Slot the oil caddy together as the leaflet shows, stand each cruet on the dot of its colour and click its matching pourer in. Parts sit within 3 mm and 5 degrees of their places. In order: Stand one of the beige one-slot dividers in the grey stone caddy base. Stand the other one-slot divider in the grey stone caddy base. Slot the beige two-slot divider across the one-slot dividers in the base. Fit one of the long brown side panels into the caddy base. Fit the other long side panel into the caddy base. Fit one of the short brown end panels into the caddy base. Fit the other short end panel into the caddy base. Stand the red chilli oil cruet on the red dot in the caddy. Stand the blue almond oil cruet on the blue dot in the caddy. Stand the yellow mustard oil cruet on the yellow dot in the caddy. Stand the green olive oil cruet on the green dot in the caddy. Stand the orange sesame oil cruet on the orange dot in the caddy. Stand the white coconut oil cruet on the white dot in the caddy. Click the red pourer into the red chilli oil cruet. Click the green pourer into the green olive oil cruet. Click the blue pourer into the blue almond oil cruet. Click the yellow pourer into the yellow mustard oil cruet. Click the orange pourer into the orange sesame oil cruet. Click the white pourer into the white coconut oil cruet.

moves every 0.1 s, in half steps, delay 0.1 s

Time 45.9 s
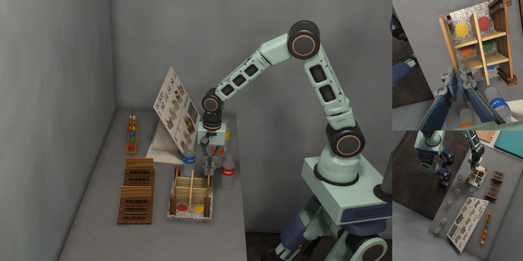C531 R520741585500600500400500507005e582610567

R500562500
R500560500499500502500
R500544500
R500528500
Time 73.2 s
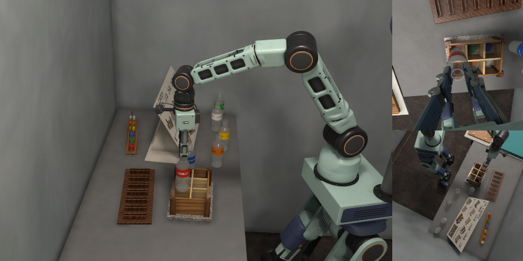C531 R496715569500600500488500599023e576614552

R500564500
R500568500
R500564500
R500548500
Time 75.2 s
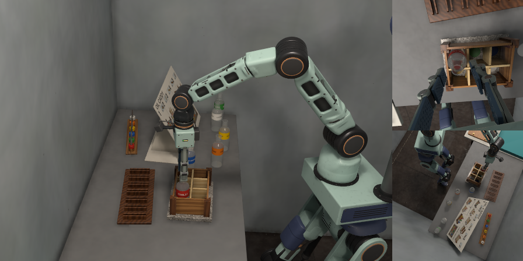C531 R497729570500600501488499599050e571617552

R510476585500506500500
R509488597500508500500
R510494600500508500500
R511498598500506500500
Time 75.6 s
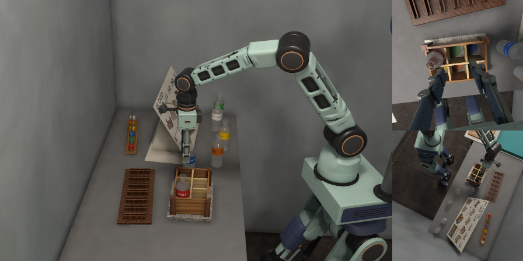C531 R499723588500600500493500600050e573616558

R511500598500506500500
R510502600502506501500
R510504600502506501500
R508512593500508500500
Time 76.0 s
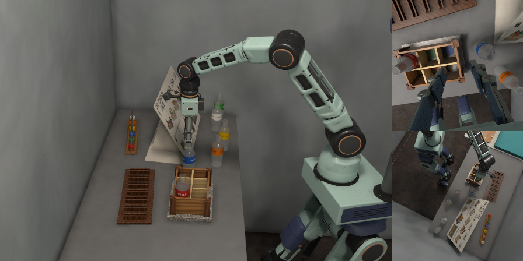C531 R501722610500600500498500600050e570618567

R508524577500508500500
R506530557
R504530528502502501500
R499522508
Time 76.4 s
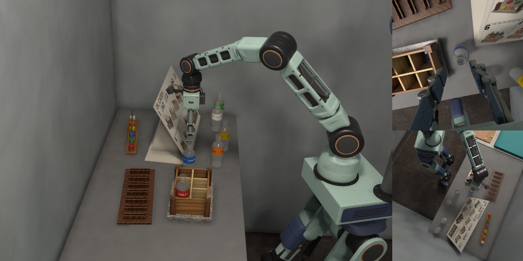C531 R503727627500600500502500600050e566623576

R497510501
R500502500
hold
hold
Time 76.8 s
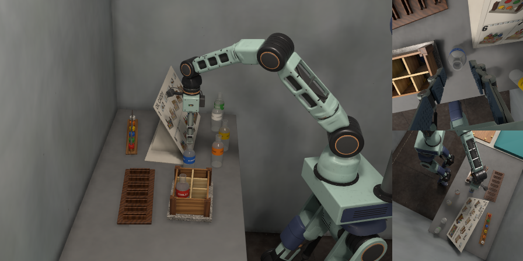C531 R503730628500600500503500600050e565624577

R500526500
R500552500
R500556500
R499542502e483518499
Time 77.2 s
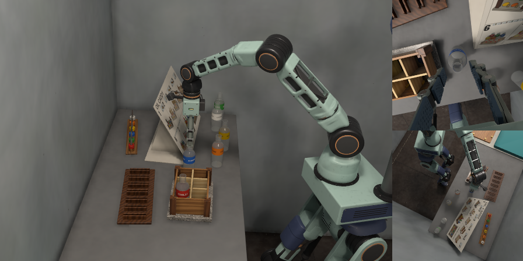C531 R503736628500600500503500600050e563626577

R500522500
hold
hold
hold
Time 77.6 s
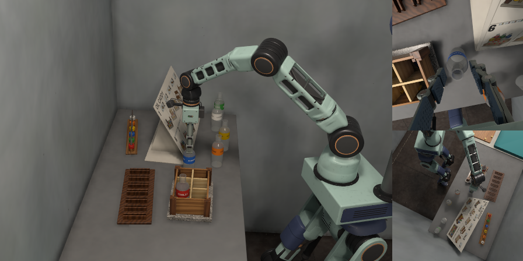C531 R503741628500600501503499600050e560628577

R500500500500500500460
R500500500500500500460
R500500500500500500460
R500500500500500500463
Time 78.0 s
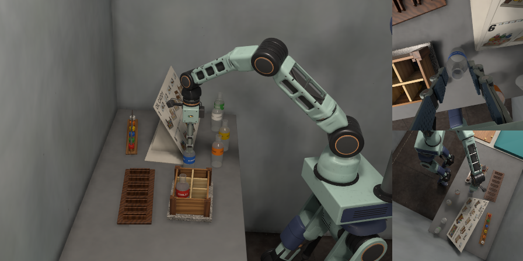C531 R503741628500600501503499600038e561628577

hold
hold
hold
hold
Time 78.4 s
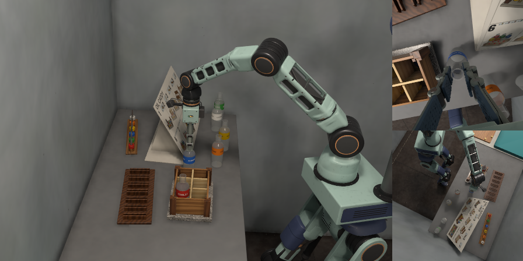C531 R503741628500600501503499600023e561628577

R500486500
R501468498
R498442488
R496422479500498500500
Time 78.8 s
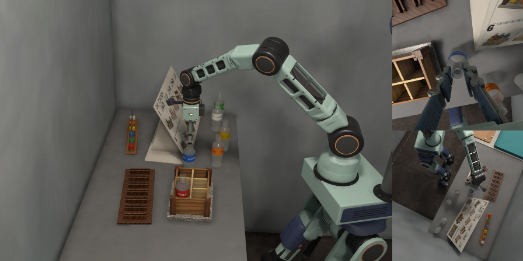C531 R503738628500600501503499600023e562627577

R493412466500496500500
R493416456501494498500
R490428441
R489440428498496499500
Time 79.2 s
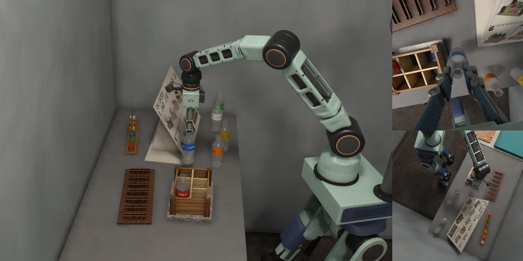C531 R502720621500600501500499600023e568619572

R490460422498496499500
R492478423500496500500
R492500438500496500500
R495516461
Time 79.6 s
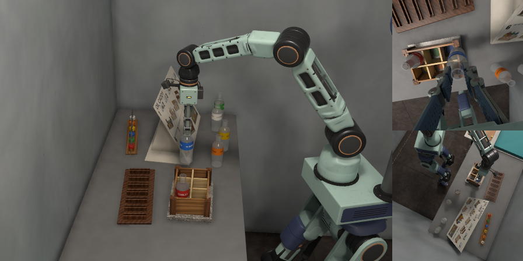C531 R499710605500600501497499600023e574615564

R497518481498498499500
R499512493
hold
hold
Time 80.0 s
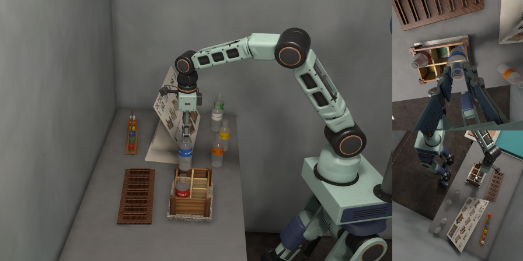C531 R499713599500600501496499600023e573615562

hold
R501516503
R501532503
R499542502
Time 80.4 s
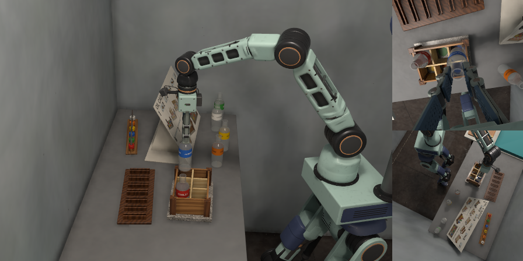C531 R499715599500600501496499600023e573615563

R500546500
R500554500
R500562500e476520494
R500558500
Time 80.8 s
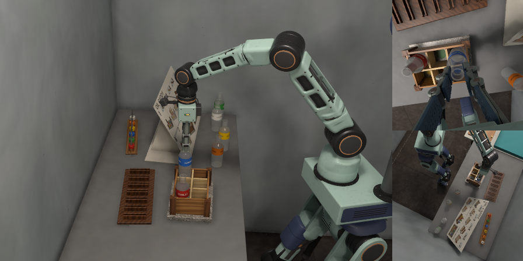C531 R499725599500600501496499600023e569618563

R500544500
R502530501
R502520501
R498508499
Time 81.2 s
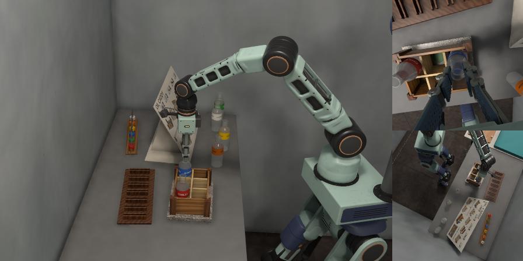C531 R499736600500600501496499600023e565622563

R498502499
hold
hold
R500502500500500500527
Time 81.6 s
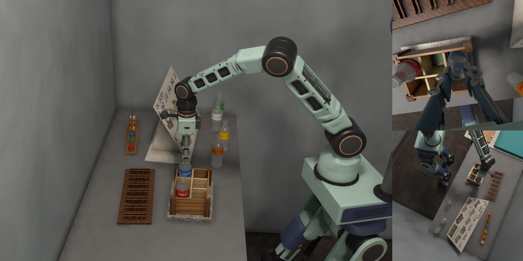C531 R499737600500600501496499600023e565622563

hold
hold
hold
hold
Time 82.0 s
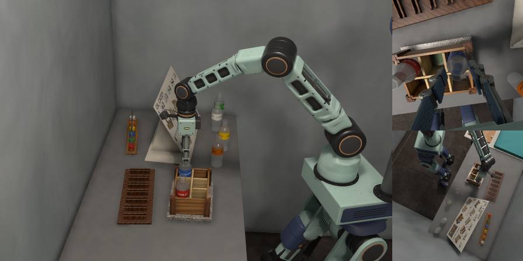C531 R499737600500600501496499600050e565622563

hold
R500484500
R500456500
R507440514499502502500
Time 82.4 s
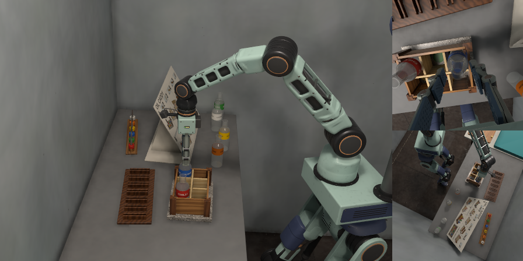C531 R499734600500600501496499600050e565622563

R523442538500504500500
R539458562500506500500
R547476579500508500500
R550488591501508498500
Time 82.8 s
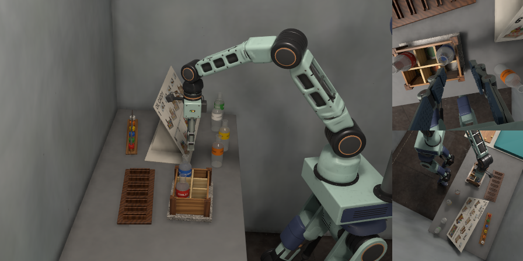C531 R505723609499600501499499600050e572616565

R550494593500508500500
R550498593500508500500
R552498594500506500500
R550500593501506498500
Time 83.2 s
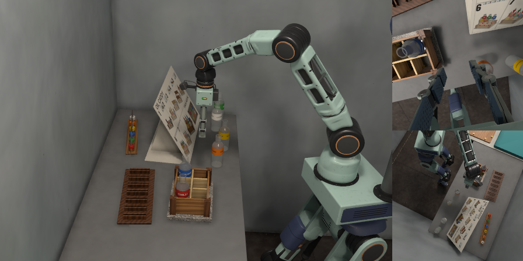C531 R516722630500600501505499600050e575615573

R550500593501508498500
R548500592500508500500
R550500593500506500500
R551502595502506501500e496518544
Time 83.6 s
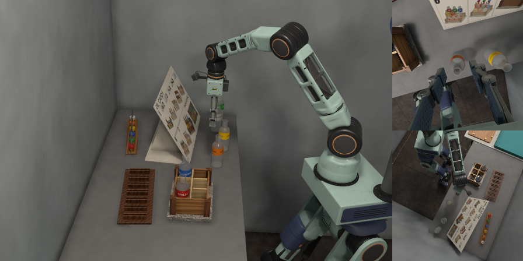C531 R527722650500600500510500599050e575617583

R550504593502508501500
R547512585501508498500
R541522576500508500500
R530530558502506501500
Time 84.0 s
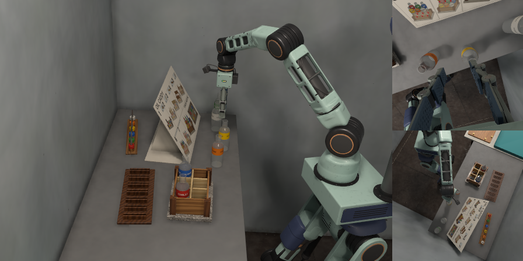C531 R538724670501600500516500599050e574622594

R517532531
R505524509
hold
hold
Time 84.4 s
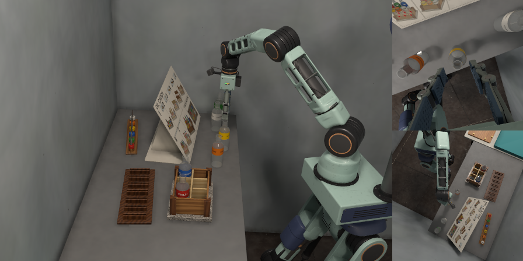C531 R541730676500600501518499598050e574626601

R500500500
hold
R500516500
R500542500
R500556500
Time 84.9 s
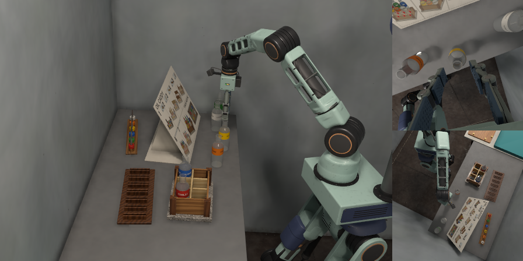C531 R541731676500600501518499598050e573626601

R500550500
R500532500500502500500
hold
hold
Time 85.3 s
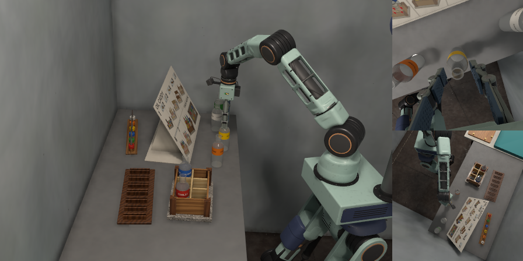C531 R541741676500600501518499598050e571630603

hold
hold
R500500500500500500460
R500500500500500500460
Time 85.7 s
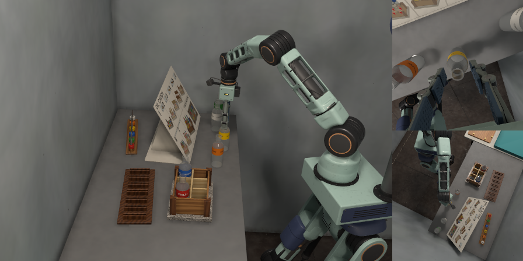C531 R541741676500600501519499598050e571630603

R500500500500500500460
R500500500500500500460
hold
hold
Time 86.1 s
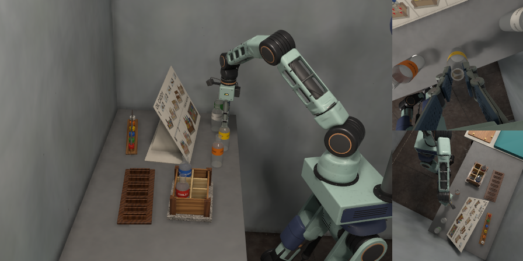C531 R541741676500600501519499598023e571630603

hold
hold
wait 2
R500486500
R499468497500498500500
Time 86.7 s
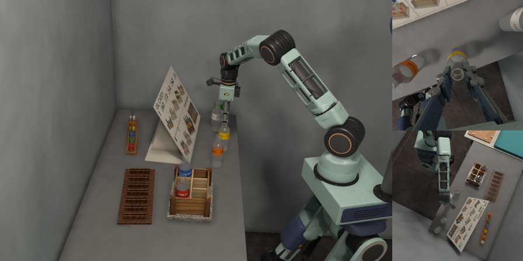C531 R541741676500600501519499598022e571630603

R498440484500496500500
R497416471500496500500
R498406458500494500500
R495406450498494499500
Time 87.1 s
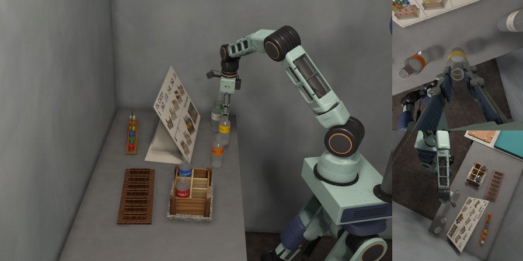C531 R541729673500600501517499599022e575624598

R493410445499494497500e526460448
R493412440499492497500e529462447
R488422430498492499500
R485436422498494499500
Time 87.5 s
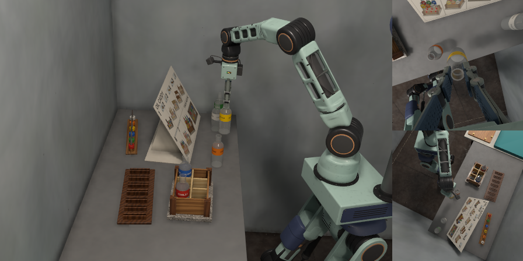C531 R540709661500600502511498599022e582614587

R479460411498494499500
R472480401498492499500
R469496398498492499500
R469504398498494499500
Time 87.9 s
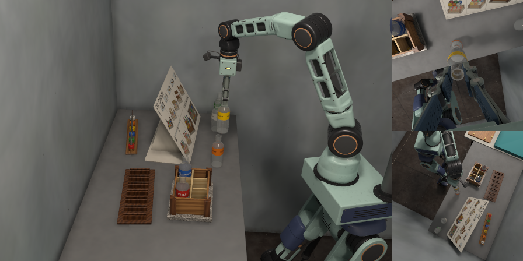C531 R535699641500600501506499600022e590607576

R469508400498494499500
R469510400498492499500
R469510398500492500500
R468512397500494500500
